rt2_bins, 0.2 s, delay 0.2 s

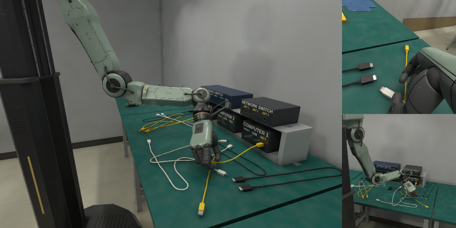R 588 -253 830, 35 -19 -92, -56 -83 -4, 13, tips 22 33 129, 23 78 130, 8 53 89, -13 48 80. Base. Camera 392 -838 1211, 6 95 -30, 100 -7 -2

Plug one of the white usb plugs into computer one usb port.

0 132 125 115 128 128 125 228 128 128 128 128 128 128 128 128 128 128 128 128 128 128 128
